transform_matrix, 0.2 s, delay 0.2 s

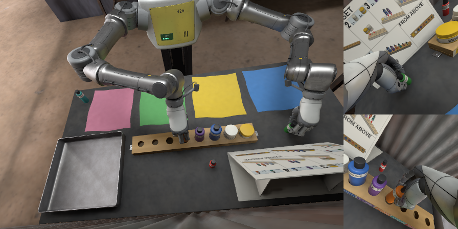R 686 -17 109, 0 0 -100, 100 0 0, 28, tips 15 27 135, 26 71 136, 7 69 136, -11 47 60. L 686 451 46, 0 0 -100, -98 21 0, 22, tips 15 -31 135, 26 -69 135, 7 -69 135, -11 -44 72. Base. Camera 964 -6 759, -50 -7 -86, 7 99 -12
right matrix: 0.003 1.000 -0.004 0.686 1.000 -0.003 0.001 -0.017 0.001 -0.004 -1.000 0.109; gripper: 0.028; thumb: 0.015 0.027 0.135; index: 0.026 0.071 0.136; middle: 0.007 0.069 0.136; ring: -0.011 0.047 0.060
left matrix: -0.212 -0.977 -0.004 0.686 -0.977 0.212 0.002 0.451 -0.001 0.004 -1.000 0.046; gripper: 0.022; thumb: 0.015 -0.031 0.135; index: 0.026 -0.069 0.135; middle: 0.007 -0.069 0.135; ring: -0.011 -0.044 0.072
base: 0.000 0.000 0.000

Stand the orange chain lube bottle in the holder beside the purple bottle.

right matrix: 0.003 1.000 -0.004 0.686 1.000 -0.003 0.001 -0.018 0.001 -0.004 -1.000 0.108; gripper: 0.013; thumb: 0.019 0.045 0.130; index: 0.024 0.060 0.133; middle: 0.007 0.062 0.132; ring: -0.011 0.046 0.061
left matrix: -0.212 -0.977 -0.004 0.686 -0.977 0.212 0.001 0.450 -0.001 0.004 -1.000 0.045; gripper: 0.021; thumb: 0.015 -0.029 0.134; index: 0.026 -0.070 0.135; middle: 0.007 -0.061 0.135
